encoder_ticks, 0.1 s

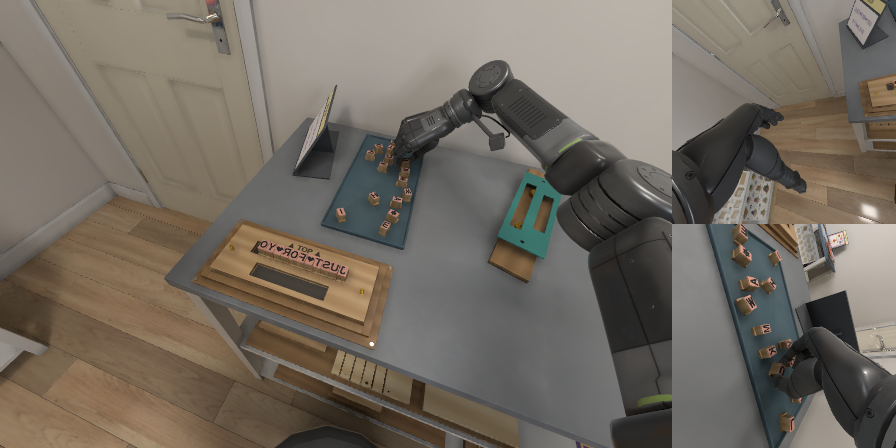R joints 102 39 -79 42 121 -78 -102, 699 -312 29, 37 3 -93, -8 100 0, 6, tips 15 31 124, 16 60 125, 6 44 72, -10 40 64, -21 39 57. L joints 25 113 33 118 111 -85 38, 385 333 276, 0 0 -100, -100 0 0, 96, tips 15 12 123, 21 -106 124, 4 -106 125, -13 -107 122, -28 -104 102. Torso joints 136. Base. Head -12 35. Camera 200 -18 404, 64 -17 -75, -20 -98 5
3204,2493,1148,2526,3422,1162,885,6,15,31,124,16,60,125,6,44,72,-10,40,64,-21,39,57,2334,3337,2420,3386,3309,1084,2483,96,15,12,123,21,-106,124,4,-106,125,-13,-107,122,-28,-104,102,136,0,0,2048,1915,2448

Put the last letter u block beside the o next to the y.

3240,2496,1118,2539,3443,1152,901,0,16,44,120,17,48,121,6,43,69,-10,40,61,-20,39,56,2335,3337,2421,3385,3310,1084,2482,96,15,12,123,21,-106,124,4,-106,125,-13,-107,122,-28,-104,102,135,0,0,2048,1916,2446
